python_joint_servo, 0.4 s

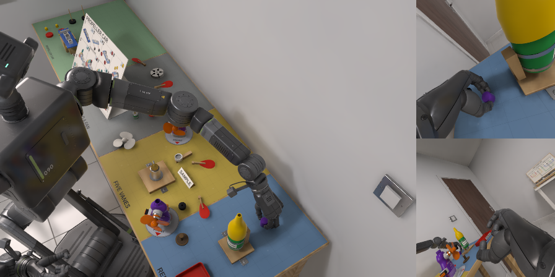R joints 4 62 -96 117 69 93 17, 197 -188 100, 68 73 3, 66 -63 41, 20, tips 17 22 106, 17 72 108, 6 44 74, -10 41 66, -21 39 59. L joints 73 26 -86 43 90 -38 -14, 676 219 25, 0 0 -100, -89 45 0, 21, tips 15 -29 124, 23 -64 125, 6 -65 125, -10 -40 64, -21 -39 58. Torso joints 317. Base. Camera 740 -387 1168, -27 58 -77, 91 42 0
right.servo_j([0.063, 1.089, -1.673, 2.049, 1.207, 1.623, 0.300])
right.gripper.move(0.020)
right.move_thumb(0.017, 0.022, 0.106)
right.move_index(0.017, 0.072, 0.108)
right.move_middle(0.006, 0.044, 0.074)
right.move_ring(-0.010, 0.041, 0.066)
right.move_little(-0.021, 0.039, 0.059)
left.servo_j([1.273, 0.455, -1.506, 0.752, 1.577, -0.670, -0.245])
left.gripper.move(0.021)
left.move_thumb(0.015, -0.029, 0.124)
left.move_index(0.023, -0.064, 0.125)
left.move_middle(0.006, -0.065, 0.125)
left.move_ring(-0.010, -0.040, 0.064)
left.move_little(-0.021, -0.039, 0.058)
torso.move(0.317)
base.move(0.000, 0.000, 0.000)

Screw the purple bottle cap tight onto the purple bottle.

right.gripper.move(0.021)
right.move_thumb(0.017, 0.022, 0.107)
right.move_ring(-0.010, 0.041, 0.065)
left.servo_j([1.291, 0.472, -1.509, 0.786, 1.565, -0.687, -0.217])
left.gripper.move(0.006)
left.move_thumb(0.016, -0.042, 0.120)
left.move_index(0.023, -0.059, 0.124)
left.move_middle(0.006, -0.057, 0.122)
left.move_ring(-0.010, -0.040, 0.059)
left.move_little(-0.021, -0.040, 0.055)
